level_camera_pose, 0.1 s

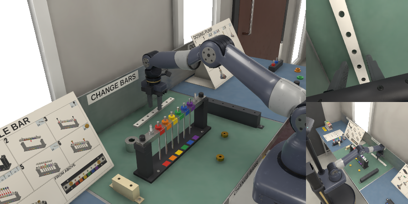R -30 678 1224, 0 100 0, 82 1 -58, 40. Base. Camera 712, -3 47 88, 100 6 0
R493670556500600500582501442040 B500500500

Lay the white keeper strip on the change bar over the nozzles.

R492671556500600500582501442040
